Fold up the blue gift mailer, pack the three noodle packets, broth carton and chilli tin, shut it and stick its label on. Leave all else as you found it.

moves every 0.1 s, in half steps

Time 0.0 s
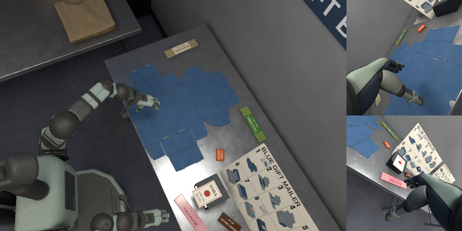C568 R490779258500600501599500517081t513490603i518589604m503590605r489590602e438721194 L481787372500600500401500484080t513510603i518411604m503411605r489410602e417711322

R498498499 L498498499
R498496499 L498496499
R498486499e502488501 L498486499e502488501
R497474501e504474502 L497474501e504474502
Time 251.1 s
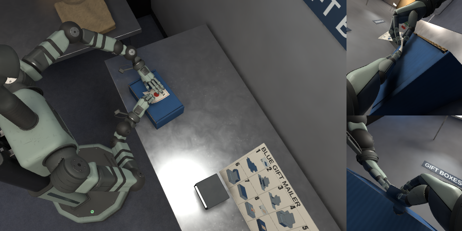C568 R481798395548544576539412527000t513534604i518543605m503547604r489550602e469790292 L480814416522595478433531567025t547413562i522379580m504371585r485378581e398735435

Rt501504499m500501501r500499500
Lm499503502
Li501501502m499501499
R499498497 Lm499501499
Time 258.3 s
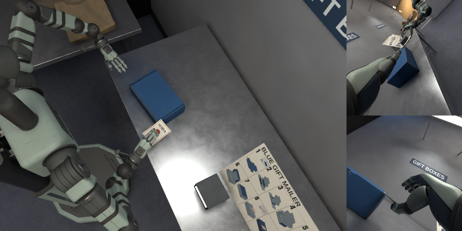C568 R485798345548544576538412527051t512509604i518572605m503572605r489573602e466776245 L435799436521595479432530567025t547413562i522380581m503371585r485379582e360715444

hold
R498500499t500500501
Rt500499501 L498498499
hold
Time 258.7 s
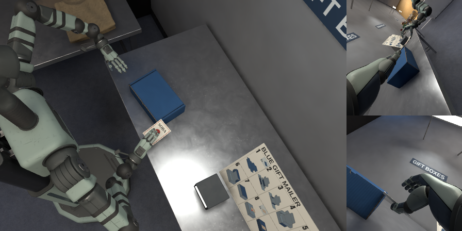C568 R485798345548544576538412527051t512508605i518572605m503572605r489573602e466776245 L435799436521595479432530567025t547413562i522380581m503371585r485379582e360714444

Rt500499500
hold
Rt500501500i500498500m500498500r500498500
R498496499t500504500i500495500m500495500r500495500
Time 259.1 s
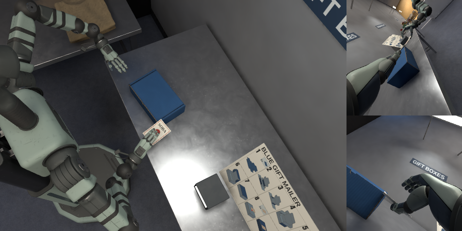C568 R485798345548544576538412527051t512508605i518571605m503571605r489572602e466776245 L435799436521595479432530567025t547413562i522380581m503371585r485379582e360714444

R498494499r500495500
R499494497t500504500i500495500m500495500r500495500
R499494497t500504500i500495500m500495500r500495500
R498494499t500504500i500495500m500495500r500495500
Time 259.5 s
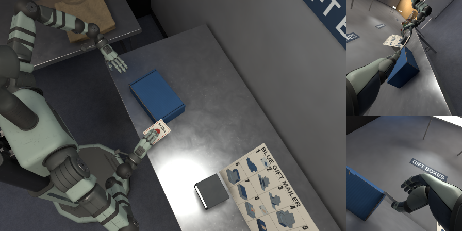C568 R485797345548544576538412527039t512513605i518565605m503565605r489565602e466775245 L435799436521595479432530567025t547413562i522380581m503371585r485379582e360714444

R498494499t500504500i500495500m500495500r500495500
R499494497t500504500i500495500m500495500r500495500
R499494497t500504500i500495500m500495500r500495500
R498494499t500505500i500495500m500495500r500495500
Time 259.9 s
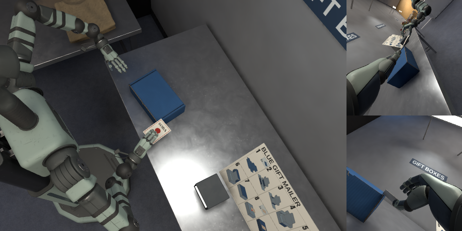C568 R485796345548544576538412527029t512517605i518559605m503559605r489559602e466775245 L435799436521595479432530567025t547413562i522380581m503371585r485379582e360714444

R498494499t500505500i500495500m500495500r500495500
R498494499t500505500i500495500m500495500r500495500
R498494499t500505500i500495500m500495500r500495500
R499494497t500505500i500495500m500495500r500495500
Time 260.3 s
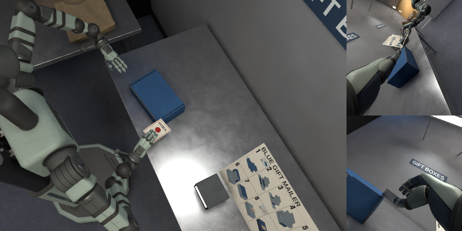C568 R485795345548544576538412527017t513523605i518553605m503553605r489553602e466774244 L435799436521595479432530567025t547413562i522380581m503371585r485379582e360714444

R499494497t500505500i500495500m500495500r500495500
R498494499t500500499i500494500m500495500r500495500
R500494500t500499500i500494500m500495500r500495500
R500492500i500494500m500495500r500495500
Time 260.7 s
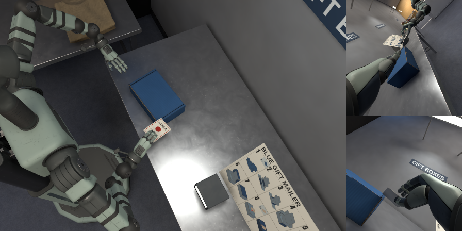C568 R485794345548544576538412527010t513525604i518547606m503547605r489547602e467774244 L435799436521595479432530567025t547413562i522380581m503371585r485379582e360714444

Rt500499500i500494500m500495500r500495500
R499496497t500503500i500498500m500500499r500494500
Rt501507498i499497498m500500499r500495500
Rt501512497i499496497m500500499
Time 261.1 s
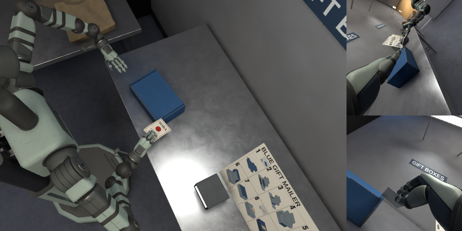C568 R485793345548544576538412527003t513528604i517542605m503545604r489541602e467773244 L435799436521595479432530567025t547413562i522380581m503371585r485379582e360714444

Rt501513496i499494497m500498499
hold
Ri500494498m500497499r500499500
Ri500493497m500496499r500498500
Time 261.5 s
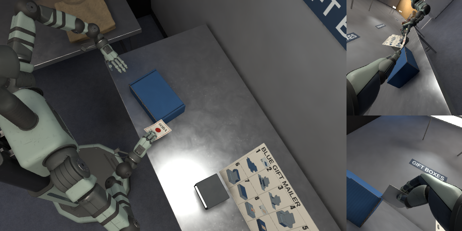C568 R485793345548544576538412527000t513533603i517541604m503544604r489540602e467773244 L435799436521595479432530567025t547413562i522380581m503371585r485379582e360714444

Rt501507498i500492497
R498496499t501508497 L506498501
R503486504t501509497 L538502509
R509476509m501497499 L569506518500498500500
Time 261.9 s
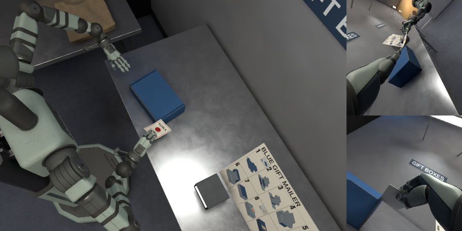C568 R486791346548544576538412527000t513532603i519540604m503543604r489539602e467773244 L441799437521595479432530567025t547413562i522380581m503371585r485379582e364716444

R511472514 L581508521
R508470520 L581508521
R504468533 L580508523501498498500
R501466545 L571506518
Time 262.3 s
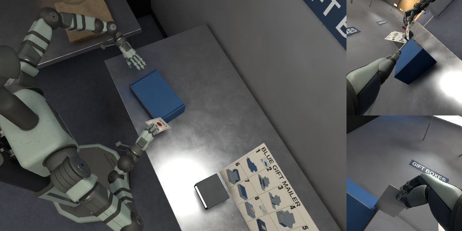C568 R488786351548544576539412527000t514532603i519540604m504543605r489539602e470773247 L457801442521595479432530566025t547413562i522380581m503371585r485379582e378725444

R502468552 L541502511
R500472555e508528544
R498478564
R498488574501498498500
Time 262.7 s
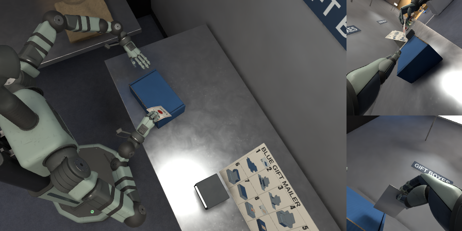C568 R489779366548544576539412527000t514532603i519540604m504543605r489539602e472779257 L462802443521595479431530566025t547413562i522380581m503371585r485379582e383728443

R498496583
R499500586
R496500587i498492497m500496498
R496498587500498500500e495522584
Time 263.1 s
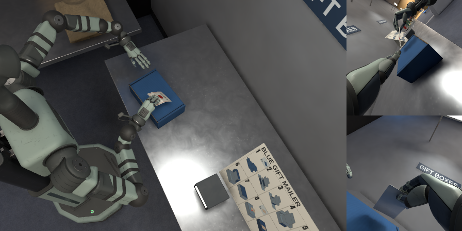C568 R488780386548544576538411527000t514532603i519540605m504542605r489539602e473786276 L463802443521595479431530566025t547413562i522380581m503371585r485379582e382728443

R496498587e492516581
R496500578e493510574
R498498546e496504545
R499498511
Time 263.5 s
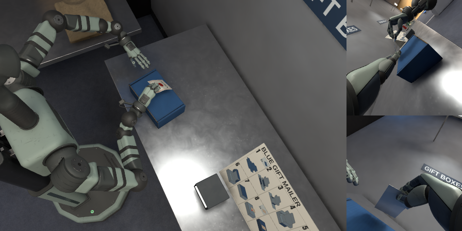C568 R488780400547544577538412527000t513532603i518540605m504542604r489539602e471789291 L462802444522595479431530566025t547413562i522380581m503371585r485379582e382728443

hold
hold
hold
R498504499
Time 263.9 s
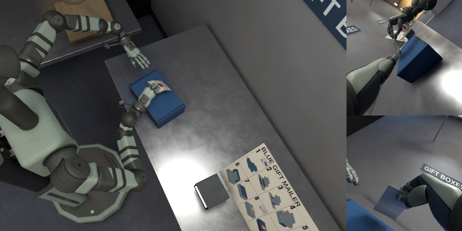C568 R488779400547544577538411527000t513532603i518540605m504542604r489539602e471789291 L462802443522595479431530566025t547413562i522380581m503371585r485379582e382728443

R496524498500504500500
R494544495500506500500
R490546489
R485540486500502500500 L503498490
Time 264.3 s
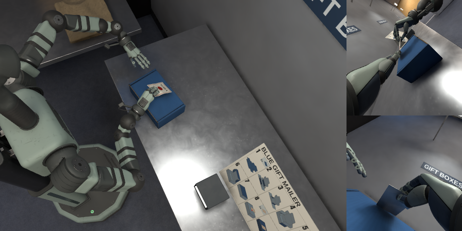C568 R487788398549544575539412526000t513532603i518540605m504542604r489539602e468791291 L462802443522595479431530566025t547413562i522380581m503371585r485379582e382728443

R483538485 L527502457
R481536484e477516491 L551508422
R484536483 L562510408
R487534485 L561510409
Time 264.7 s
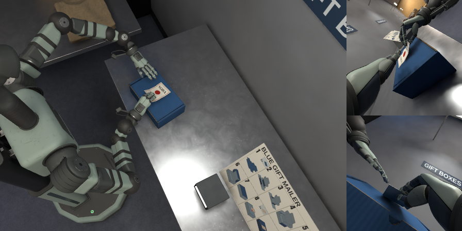C568 R483797396550544575539412526000t513532603i518540605m504542604r489539602e464795289 L474804427521595479431530566025t547413562i522380581m503371586r485379582e389727440

R491520491 L551516420
R495506497 L540526435
Rt502511497i498491496m500496498r501497499 L522534464
L505538489
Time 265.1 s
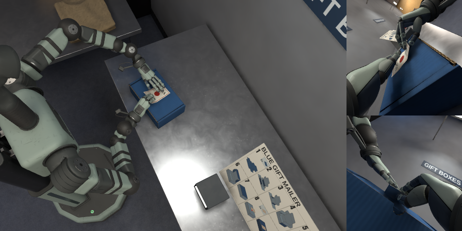C568 R482798395550544575539412526000t514532604i517540605m504541604r490539602e463795289 L481810416521595479431530566025t547413562i522380581m503371585r485379582e398730435

L498536499
L498528499
L498516499
Lr500499500
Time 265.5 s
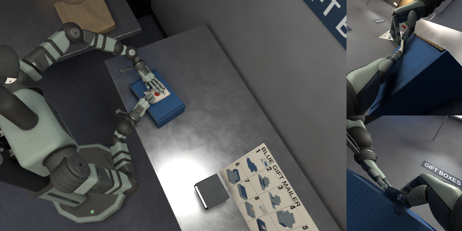C568 R482798395550544575538412526000t514532604i516540605m504541604r490538603e463795289 L481815416523595478432532566026t547413562i522378579m504369583r485377580e399735434

L496508498503498504500i500502502
L498506499i500502503r500501502
L498504499503500504500i500503504r500503504
Lm500503504
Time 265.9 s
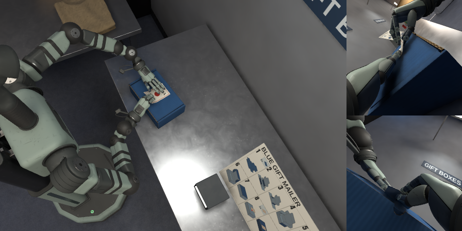C568 R482798395550544575538412526000t514531604i516540605m504541604r490538602e463795289 L481815416523595478432532566027t547413562i523378579m504369583r486377580e399735434

Li500502503m499504504r499504504
Lm499504504r499504504
Rt501506498i500496498m500499499r500499499 L496508498m499504504
Rt499500500i500499500m500499500r500501500 L496510498i500503503m499505505r499503502
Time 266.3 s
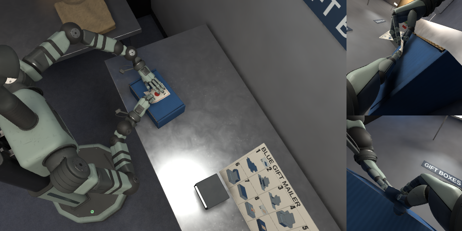C568 R482798395550544575538412526000t514531604i516540605m503541604r490538602e463795289 L481815416524595478432532566026t547413562i522378580m504370584r485377581e399735434

Rt500499500i500501500m500501500 L496512500i500504504m499504505r499503503
R499498497t500499500m500501500r500501500 L496514500i500503503
R499496497t500499500i500501500m500502500r500501500 Li500504504r500502502
R499494497i500502500m500502500r500502500 Li500505505m500506507r500503503
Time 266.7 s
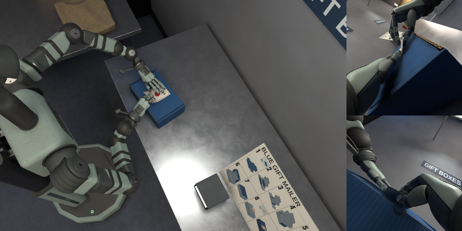C568 R482798395550544575539412526001t513528605i516541605m503542604r490539602e463795289 L481815416524594478432533566026t547413562i522378579m504369583r485377580e399736434

Rt500496499i499506500m500506500r500505500 L496512500r500503504
R499496497t500492500i500513501m500511501r500509500 Lm500507508r499502503
R499496497t500490499i501512501m500511501r500512500 Lm499507508
Rt500492499m500508501r500508499 Lm499508508r500504505
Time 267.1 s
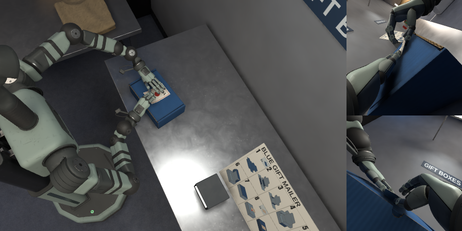C568 R482798395550544575539412526021t513520604i517553605m503553605r490549602e463795289 L481815416524594477432533566026t547413562i523379580m504369584r485377580e399736434

Rt500495499i501504500r500508500 Lm499508508r500505505
Lm499508509r500505506
Rt499499500
R497498496 Lm499508509
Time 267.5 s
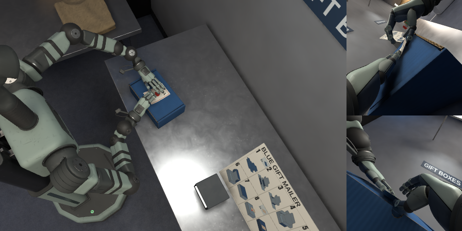C568 R482797395550544575538411526026t513517604i517555605m503555605r490555602e463795289 L481815416525594477432534566025t547413562i523379580m504370584r485378581e399736435

R494498495t499501500 Li500504505m499508508
R491498491
R489496490t500502500 Li500505505m499508508
R489494490t500502500 Li499505506m499509509r499505505
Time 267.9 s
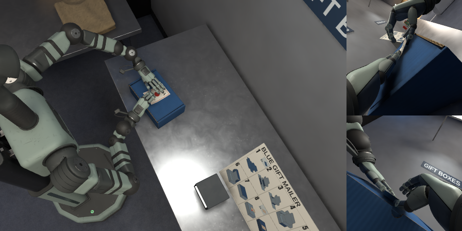C568 R481797394550544575538411526025t512518604i517555605m503555605r490555602e463795288 L482815416525594477433534566025t547413562i523379581m504370585r486378582e399736435

R500498500t501503500 L499498497500500500500
R507502503 Li499505506m498509509
Rt501503500 Lr500502502
Rt500503500 Li500504504
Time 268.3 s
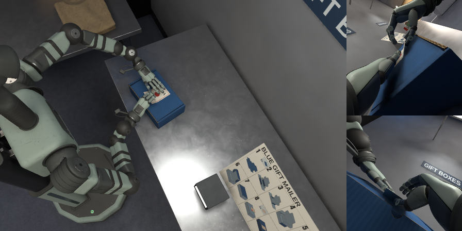C568 R482797395550544575539412526021t513521604i517555605m503555605r490555602e463795288 L482814415527593476434536566022t547413562i522382585m503374589r485381585e399737435

Li499503503m499505505
Lm499504504r500500499
R494498495 Li500502502r500499499
R485498489 L496508503i500502501m499503503
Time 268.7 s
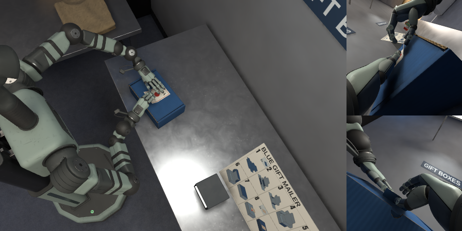C568 R481797394549544575539412526020t512523604i517555605m503555605r490555602e463795288 L482814415526593476434535566022t547413562i522382585m503374588r485380584e399737435

R477498483 L497510501i500501501m499502502r500498498
R472496480 Li499501500m499502502
R463498471 Li499499499r500499498
R446500459
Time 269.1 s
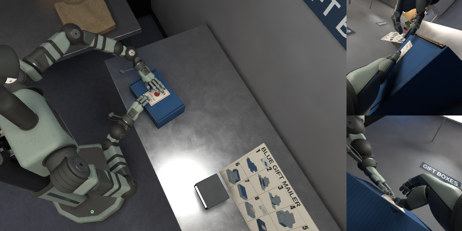C568 R473797389550544575539412526020t512523604i517555605m503555605r490555602e461796285 L482815416526593476434535566024t547413562i522380582m504372586r485379582e399737435

R443506457e469518472 Lm499503503
R449516462500498500500e458520467
R466534475e462516468 Lr500500501
R487558489500496500500e477508483 Li500501500
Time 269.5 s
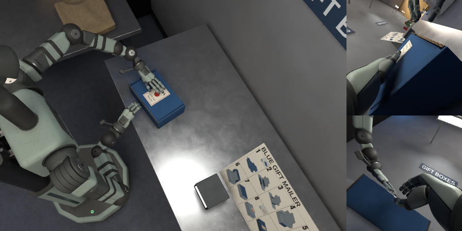C568 R464803382549544575538412527020t512523604i517555605m503555605r490555602e453800279 L482815416526594476433535566024t547413562i522380582m504371586r485378581e399737435

R504558502
R514540507500496500500 Li501500500m499503503
R518520513 Li500501501
R520506514 Lm499503504
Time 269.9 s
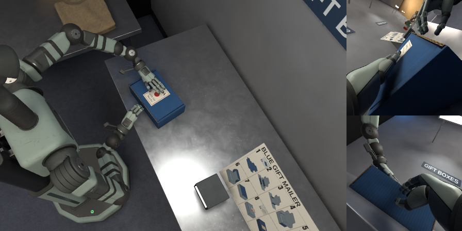C568 R467810384547544577537412528020t512523604i517555605m503555605r490555602e453800279 L482815416526594476433535566024t547413562i523380581m504371585r485378582e399737435

R517500510
Li500501502
R502500501 Lr501500500
Rr500502500 Li500501502
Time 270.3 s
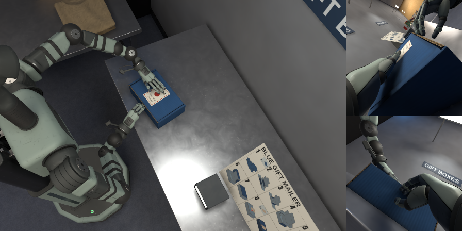C568 R469810385547544577537412528020t512523604i517555605m503555605r490554602e454800280 L482815416526594476433535566024t547413562i522380582m503371586r485378582e399737435

Li500500501
Rr499502501 L490504493
L476506484i500499499
Rr499503501 L465506476i500502502
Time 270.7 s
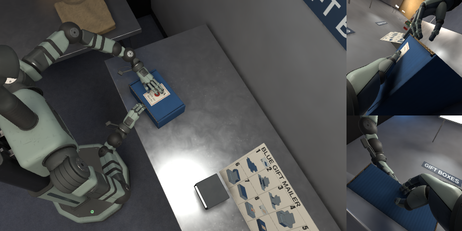C568 R469810385547544577537412528020t512523604i517555605m503555605r490554602e454800280 L479815414526594477433535565025t547413562i522379581m501370585r486378581e398736435

L462506473m503504504r500501501
L462508473i500502502
Rr500504501 L462510473i501500500m504504503r499501501
L462510473i501500499
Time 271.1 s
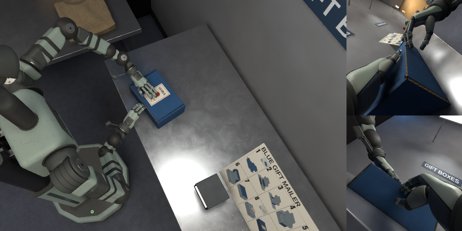C568 R469810385547544577537412528020t512523604i517555605m503555605r490555602e454800280 L472816408527593476433535565025t547413562i522379581m502370584r484378581e394732437

L462510473m504504504
Rr499504502 L467508480i501501501
L481508489m504506507r502502502
Rr499504502 Li502501501r502502503
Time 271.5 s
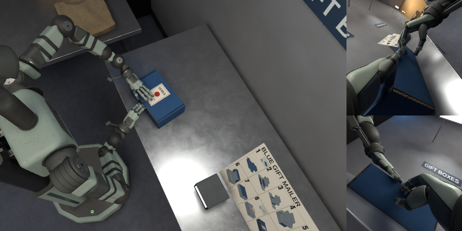C568 R468810385547544577537412528020t512523604i517555605m503555605r489555602e454800280 L468816405527593476433536565025t547413562i522379580m503370584r484377580e392730439

Li501502502
Lm504505506r502503503
Rr500505501 Lr502503503
Li500502502r502503503
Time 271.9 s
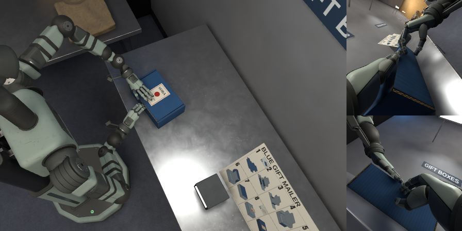C568 R468811385547544576538412528020t512523604i517555605m503555605r490556602e454800280 L468816405527593476433536565025t547413562i523380581m504370584r485378581e392730439

R501500498 Lm504506507
Rr499505501 Li500502503
R500498500 Lr502503504
hold
R501500498 Lm503507507
L495508497
Lm503506506
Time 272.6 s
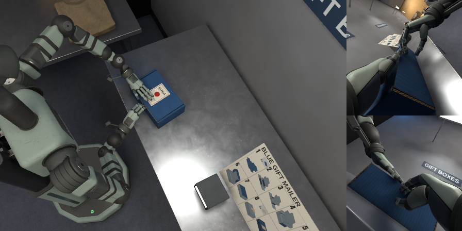C568 R468811385547544577538412528020t512523604i517555605m503555605r489557602e454800280 L468816405527593476433536565025t547413562i523380582m504371585r485378582e392730439

R501498498 Li499501501m503506506
Rt500498500i500503500m500503500r500506500 L495502497r501502502
Rt500494500i500506500m500507500r500510500 L492482498
R497496496t500491500i500509500m500510500r500513500 L487462505m503506506r501502502
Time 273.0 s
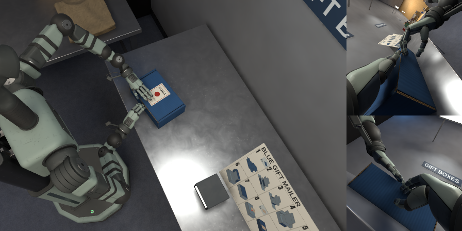C568 R468811385547544576538412528027t512520604i517559605m503559605r489561602e454800280 L467813405526594476433535565022t547413562i522380582m506375589r486380584e391728439

R484490483t500489500i500511500m500511500r500516500 L468458525i500499499m501504504r499500500
R474484466t500489500i500511500m500511500r500519499 L447466546m498497497r499499498
R497480445500500500500r500508499 L431474560m497495495r499498498
R529476430t500495500r500499500 L425476568
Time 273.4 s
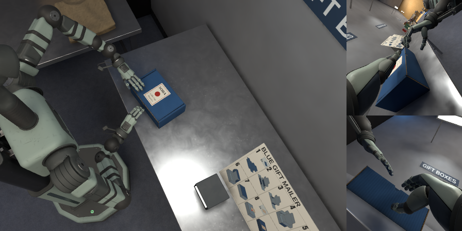C568 R467807376547544576538412528050t512508604i517571605m503571605r489578601e455799274 L455806417525594477433534566024t547413562i522379581m504373588r485378582e381720442

R549474421e538456425 L425478568m499497497
R555474418e535448422 L428480567
R553474417 L425480568
R553474417 L430482562
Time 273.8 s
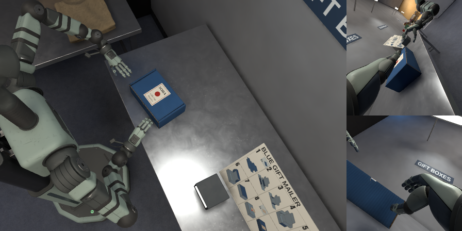C568 R479802358547544577538412528052t512507604i517571605m503572605r489573602e463787257 L439802433525594478433534566025t547413562i522379581m504371585r485378582e366716444

R552474419 L460488536
R549478426 L489496510
R530488457 L501500498500500500500
hold
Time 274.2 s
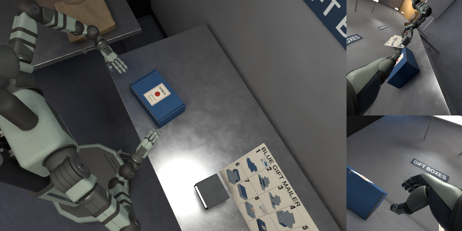C568 R487798346546544577538412528052t512507604i517571605m503572605r489573602e468774245 L436801435525594477433534566025t547413562i522379581m504371585r485378582e362716445

R498498499
R496498500500502500500
hold
hold
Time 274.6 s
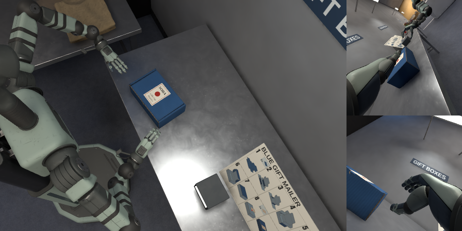C568 R487798346547544576538412528052t512507604i517571605m503572605r489573602e467774245 L435801436525594477433534566025t547413562i522379581m504371585r485378582e362716445

hold
L498498499
hold
hold
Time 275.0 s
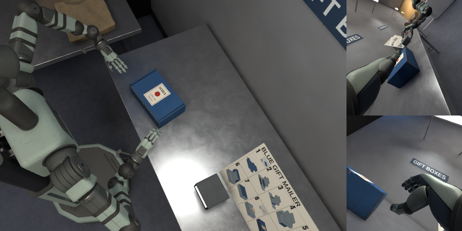C568 R487798346547544576538412528052t512507604i517571605m503572605r489573602e467774246 L435801436525594477433534566025t547413562i522379581m504371585r485378582e362716445

hold
hold
hold
hold
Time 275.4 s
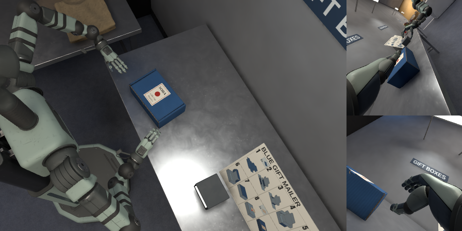C568 R487798346547544576538412528052t512507604i517571605m503572605r489573602e467774246 L435801436525594477433534566025t547413562i522379581m504371585r485378582e362716445

done
